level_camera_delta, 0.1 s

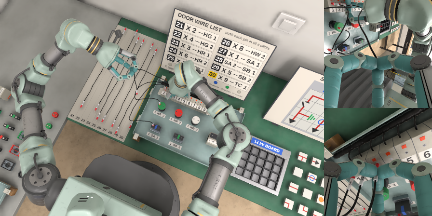R 55 1108 377, -11 99 2, 11 3 -99, 0, tips 0 -10 132, 6 3 131, -7 4 132. L -100 888 384, 78 53 -34, 63 -69 35, 0, tips 0 5 133, 6 -5 134, -9 -5 130. Base. Camera 1196, 0 96 27, 100 0 0

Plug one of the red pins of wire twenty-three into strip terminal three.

R500511499499500500513t500518485i479488478m524487475 L501500501500500500501t500495497i494505495m501501499 B500500500
